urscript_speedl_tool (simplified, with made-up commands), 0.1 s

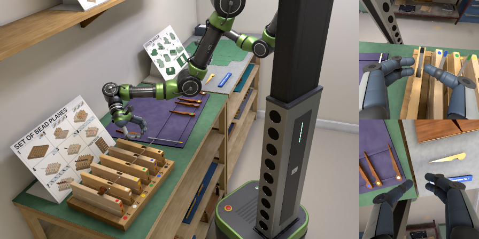R 97 799 1795, -11 99 6, 49 0 87, 24, tips 0 -21 145, 12 20 146, -12 20 146. L -218 797 1090, 71 65 -28, -39 3 -92, 16, tips 0 17 129, 12 -16 131, -12 -16 131. Base. Camera 972, -4 55 83, 100 8 0

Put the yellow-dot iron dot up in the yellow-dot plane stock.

right: speedl(in_tool([-0.001, -0.012, -0.004, -0.03, -0.01, 0.00]), a=5)
right: rq_move(206)
right: set_thumb([0.000, 0.000, 0.000])
right: set_index([0.000, 0.000, 0.000])
right: set_middle([0.000, 0.000, 0.000])
left: speedl(in_tool([-0.004, 0.012, 0.003, 0.02, 0.00, 0.02]), a=5)
left: rq_move(221)
left: set_thumb([0.000, 0.000, 0.000])
left: set_index([0.000, 0.000, 0.000])
left: set_middle([0.000, 0.000, 0.000])
set_base([0.058, -0.107, 0.00])
